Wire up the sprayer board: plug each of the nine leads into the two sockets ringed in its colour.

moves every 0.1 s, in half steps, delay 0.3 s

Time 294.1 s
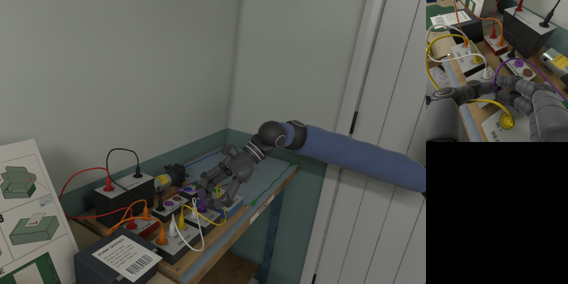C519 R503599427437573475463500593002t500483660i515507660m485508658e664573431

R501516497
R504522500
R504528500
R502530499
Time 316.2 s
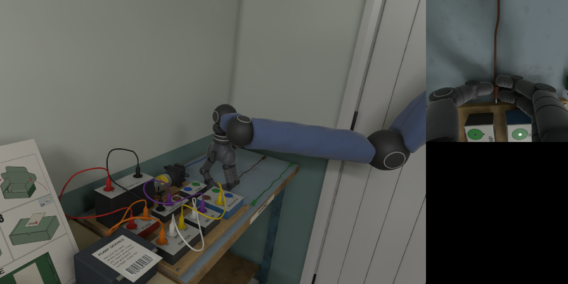C519 R514616475500600500576500435006t500482658i515507660m485514660e632558449

hold
Ri500494498
Rm500494498
hold
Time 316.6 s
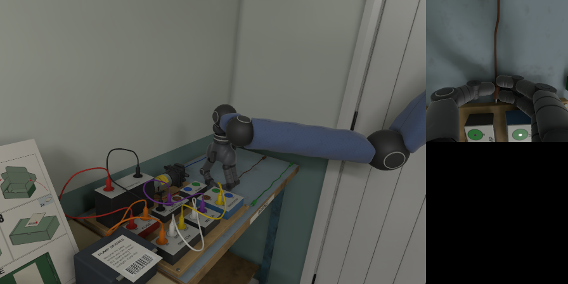C519 R514616475500600500576500435004t500484658i515508659m485513659e632558449

hold
R502492499
R504484499500498500500
R505474496503490503500
R507462491507480506500t500507496m500494497
R511438485511466511500
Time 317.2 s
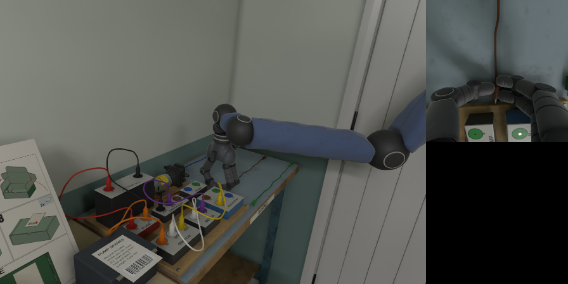C519 R514616475500600500576500435003t500484658i515508660m485513660e632558449

R512416480514454514500
R507408474517448515500
R498410467516448513500
R490416459516446513500
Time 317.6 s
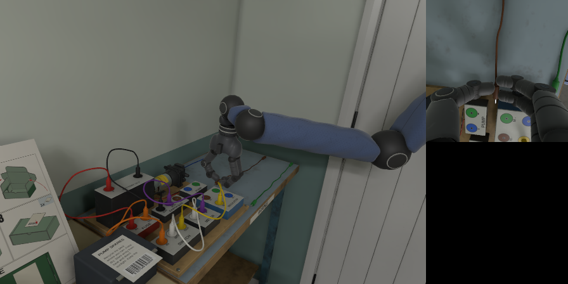C519 R516605473494600506588509452003t500484658i515508660m485513660e638560454

R484424453518444514500
R478436444518442514500
R472446440518442514500
R465462437519442516500
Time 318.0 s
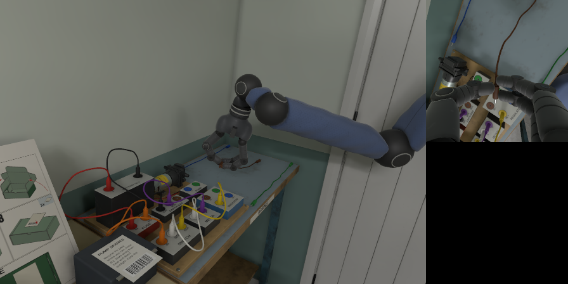C519 R514587466479597513597522493003t500484658i515508660m485513660e645561461

R463480437522444517500
R465502438524446518500
R466516447526448522500
R475530458528452523500e559536381
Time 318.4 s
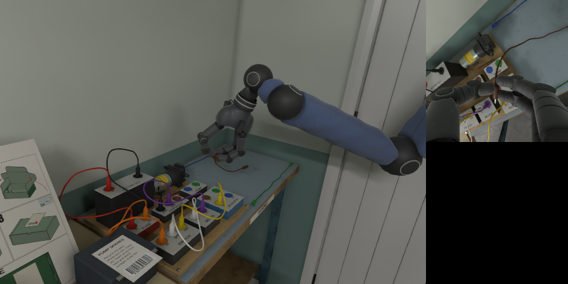C519 R507577453462592514587530539003t500484658i515508660m485513660e647564454

R483540468532456526500e574530403
R491548482535458529500e587528436
R500552494536462531500e593524479
R508550503540466532500e594518526
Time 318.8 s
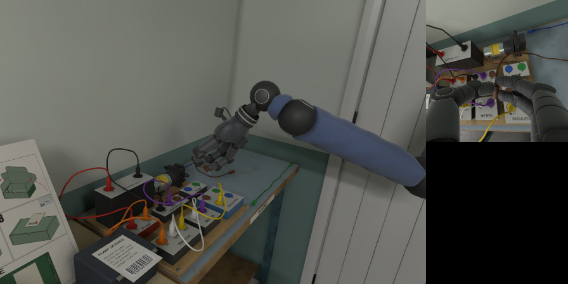C519 R499581443444582514560529575003t500484658i515508660m485513660e654570433

R513542510542470531500e586510556
R512532515536476527500e569504561
R510520513528482521500e548500552
R507510506515490511500e525498531
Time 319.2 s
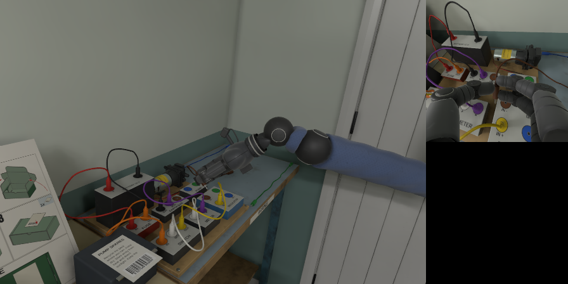C519 R498591442424563516531513594003t500484658i515508660m485513660e673575429

R505504502506498504500e507500512
R502498499501500502500
hold
hold
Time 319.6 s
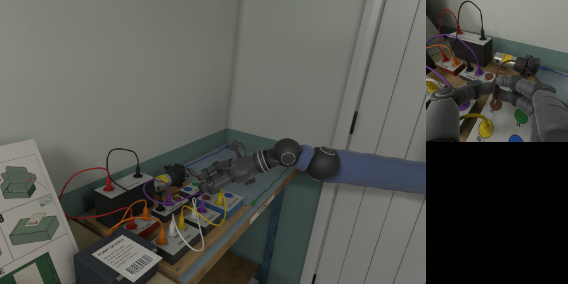C519 R500595444415551517520500598003t500484658i515508660m485513660e683575439

hold
hold
R500498500
hold
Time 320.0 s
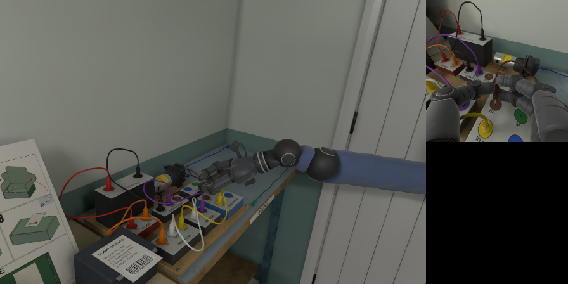C519 R500595445415550517520500598003t500484658i515508660m485513660e684575440

hold
R502496499
hold
hold
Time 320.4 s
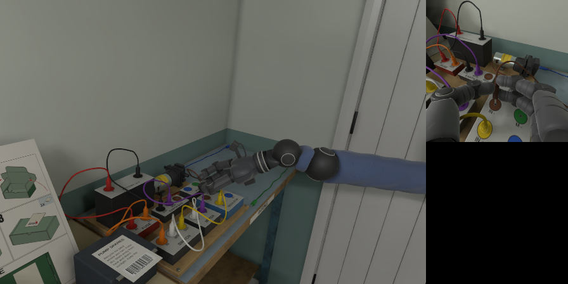C519 R500595445415550517520500598003t500484658i515508660m485513660e684575440

R501508497
R499516498t500506498m500495498
R499514498
R500508500i500495497
R500506500
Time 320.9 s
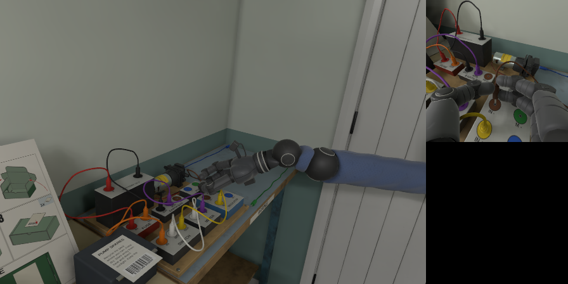C519 R500596445415550517520500598003t500484658i515508660m485513660e684575440

R499504498
R505498496
R511494496
R514494497
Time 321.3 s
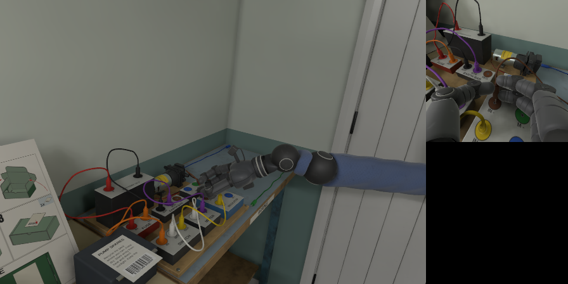C519 R499599445415550517520500598003t500484658i515508661m485513660e684575439

R514496497t500503498i500496498m500497498
R515500494t500504498
R515502494
R516504496
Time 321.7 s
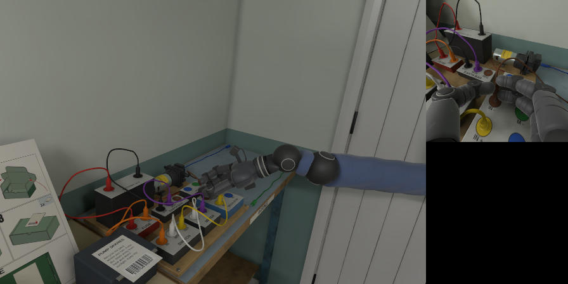C519 R501598445415550517520500598002t500485659i515508660m485512660e685576439

R514506497t500506497i500495498m500496499
R514506497e511498506
R514504497501500497500e507498508
R510504498499500486500e489498504
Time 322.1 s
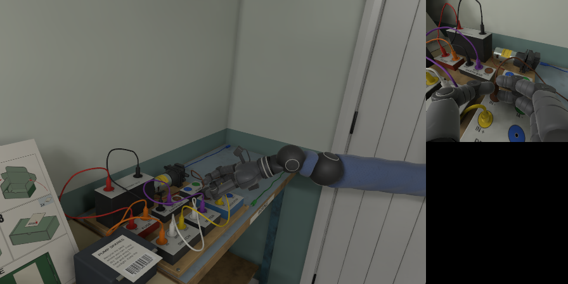C519 R503598444415550517520500598002t500484659i515507660m485511659e688576439

R504504499495500472500e464498501
R500498500493500466500
R502498499493500464500
R501498497493500466500i500494498
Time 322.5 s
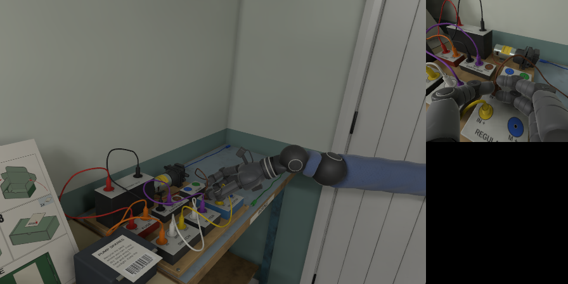C519 R505599444417554517520500598001t500484660i515508661m485508659e688576439

R501498497493500466500t500507496
R502498499492500464500i500494498
R502498499493500466500
R501506497498500479500
